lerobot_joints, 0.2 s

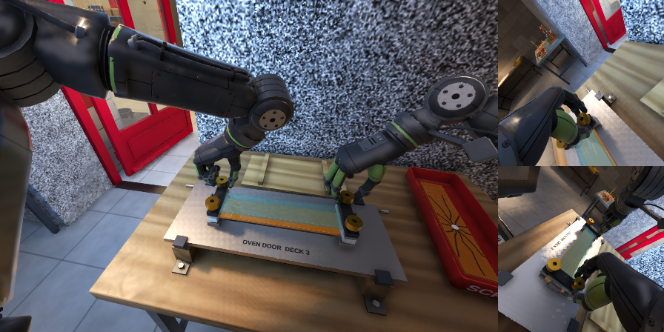R joints 101 47 -83 95 125 -78 -45, 443 -131 130, 0 0 -100, -9 100 0, 23, tips 15 27 124, 24 66 126, 6 65 126, -10 40 66, -21 39 60. L joints 134 16 -122 100 109 -101 144, 441 142 130, -1 1 -100, -20 -98 0, 23, tips 16 -25 125, 24 -64 125, 6 -62 126, -10 -40 66, -22 -39 59. Torso joints 296. Base. Camera 109 15 429, 79 15 -60, 18 -98 0
{"right_j1.pos": 101.2, "right_j2.pos": 46.7, "right_j3.pos": -83.0, "right_j4.pos": 95.1, "right_j5.pos": 125.0, "right_j6.pos": -77.7, "right_j7.pos": -44.9, "right_grip.pos": 24, "right_thumb_x.pos": 14.6, "right_thumb_y.pos": 27.3, "right_thumb_z.pos": 124.1, "right_index_x.pos": 24.4, "right_index_y.pos": 65.7, "right_index_z.pos": 125.9, "right_middle_x.pos": 6.4, "right_middle_y.pos": 64.9, "right_middle_z.pos": 125.8, "right_ring_x.pos": -10.0, "right_ring_y.pos": 40.2, "right_ring_z.pos": 65.9, "right_little_x.pos": -21.2, "right_little_y.pos": 38.8, "right_little_z.pos": 59.6, "left_j1.pos": 133.8, "left_j2.pos": 16.1, "left_j3.pos": -121.5, "left_j4.pos": 100.2, "left_j5.pos": 109.4, "left_j6.pos": -101.4, "left_j7.pos": 144.4, "left_grip.pos": 24, "left_thumb_x.pos": 15.6, "left_thumb_y.pos": -25.4, "left_thumb_z.pos": 124.6, "left_index_x.pos": 23.7, "left_index_y.pos": -63.7, "left_index_z.pos": 125.2, "left_middle_x.pos": 5.8, "left_middle_y.pos": -62.4, "left_middle_z.pos": 125.7, "left_ring_x.pos": -9.7, "left_ring_y.pos": -40.0, "left_ring_z.pos": 66.1, "left_little_x.pos": -21.7, "left_little_y.pos": -39.3, "left_little_z.pos": 59.5, "t1.pos": 295.5, "forward.pos": 0.0, "left.pos": 0.0, "turn_left.pos": 0.0}

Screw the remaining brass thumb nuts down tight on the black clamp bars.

{"right_j1.pos": 107.4, "right_j2.pos": 52.3, "right_j3.pos": -89.0, "right_j4.pos": 106.5, "right_j5.pos": 113.3, "right_j6.pos": -64.9, "right_j7.pos": -14.9, "right_grip.pos": 5, "right_thumb_x.pos": 17.1, "right_thumb_y.pos": 50.1, "right_thumb_z.pos": 116.5, "right_index_x.pos": 21.8, "right_index_y.pos": 54.2, "right_index_z.pos": 121.8, "right_middle_x.pos": 5.4, "right_middle_y.pos": 53.7, "right_middle_z.pos": 120.6, "right_ring_x.pos": -10.0, "right_ring_y.pos": 40.2, "right_ring_z.pos": 63.4, "right_little_x.pos": -20.7, "right_little_y.pos": 39.3, "right_little_z.pos": 57.1, "left_j1.pos": 135.7, "left_j2.pos": 23.3, "left_j3.pos": -119.2, "left_j4.pos": 111.3, "left_j5.pos": 97.5, "left_j6.pos": -92.6, "left_j7.pos": 126.7, "left_grip.pos": 19, "left_thumb_x.pos": 15.1, "left_thumb_y.pos": -33.0, "left_thumb_z.pos": 123.1, "left_index_x.pos": 23.6, "left_index_y.pos": -61.4, "left_index_z.pos": 125.0, "left_middle_x.pos": 5.8, "left_middle_y.pos": -59.5, "left_middle_z.pos": 124.2, "left_ring_x.pos": -9.7, "left_ring_y.pos": -40.2, "left_ring_z.pos": 65.5, "left_little_x.pos": -21.3, "left_little_y.pos": -39.4, "left_little_z.pos": 59.1, "t1.pos": 295.9, "forward.pos": 0.0, "left.pos": 0.0, "turn_left.pos": 0.0}
